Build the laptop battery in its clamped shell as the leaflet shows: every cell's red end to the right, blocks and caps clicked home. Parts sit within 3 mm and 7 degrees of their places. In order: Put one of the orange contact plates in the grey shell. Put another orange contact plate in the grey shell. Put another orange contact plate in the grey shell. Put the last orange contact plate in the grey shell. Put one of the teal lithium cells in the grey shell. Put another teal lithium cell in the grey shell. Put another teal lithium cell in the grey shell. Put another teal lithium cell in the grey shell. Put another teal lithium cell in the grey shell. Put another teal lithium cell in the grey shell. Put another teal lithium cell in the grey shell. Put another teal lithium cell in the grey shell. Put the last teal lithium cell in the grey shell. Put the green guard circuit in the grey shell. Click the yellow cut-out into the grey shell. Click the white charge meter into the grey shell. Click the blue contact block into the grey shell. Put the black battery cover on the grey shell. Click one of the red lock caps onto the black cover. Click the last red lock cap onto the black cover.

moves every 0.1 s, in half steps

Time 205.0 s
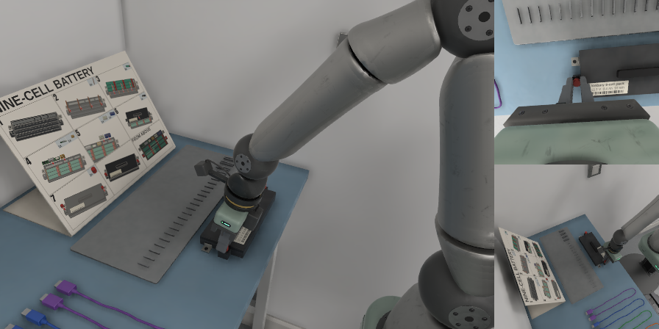C533 R499637386480598508537500593014e562512348

R500500500500500500510
R500500500500500500506
hold
hold
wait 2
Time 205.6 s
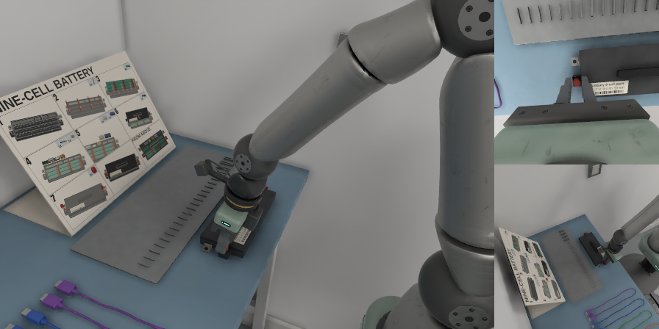C533 R499636386480598508537500593020e562512348

R502486500
R504470499
R509462507498500498500
R511460521497500494540
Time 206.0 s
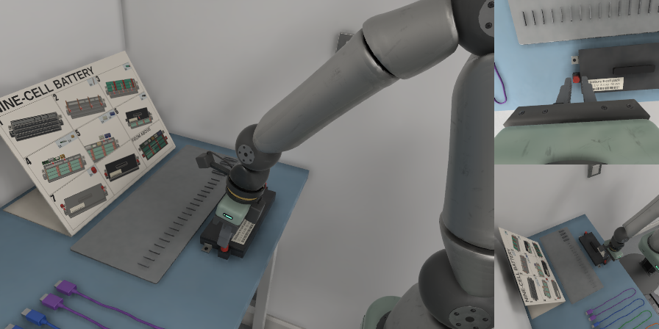C533 R500631386481598508537500593020e566510346

R516456542494500489540
R522452557494500483540
R526452567493500481540
R525454565493500481540
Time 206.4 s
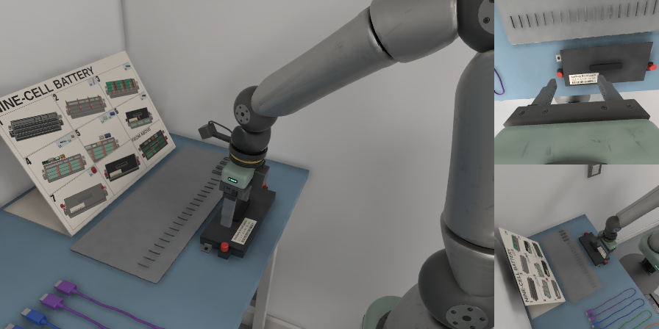C533 R505621398492600503537500593095e567510348

R519466552494500485515
R513478533497500490500
R506488515
hold
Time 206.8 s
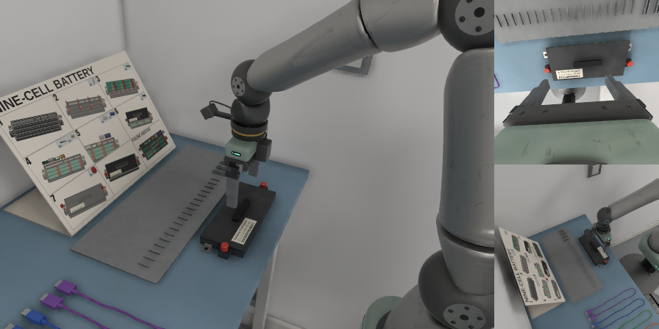C533 R508615406500600500537500593110e565511351

hold
hold
hold
hold
